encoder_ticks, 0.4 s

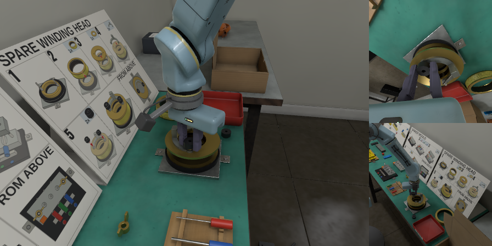R joints 33 34 -5 113 -6 39 66, 434 -277 856, -1 0 -100, 89 -45 -1, 24. Torso joints 472. Camera 370 122 1171, 13 -82 -56, -99 -16 -1
2421,2435,1993,3335,1985,2490,2801,24,472

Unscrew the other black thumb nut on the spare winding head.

2529,2430,2151,3349,1832,2486,2362,0,472
